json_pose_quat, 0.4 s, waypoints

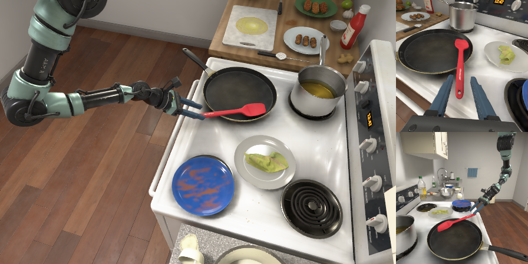R 281 133 75, 72 36 -59, 44 -90 0, 40. Camera 435 -445 804, -15 55 -82, 96 27 0
{"arm": {"position": [0.281, 0.133, 0.075], "rotation": [0.103, -0.868, -0.204, -0.440], "gripper": 0.040}}

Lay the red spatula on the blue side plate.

{"arm": {"position": [0.275, 0.135, 0.073], "rotation": [0.109, -0.865, -0.216, -0.439]}}
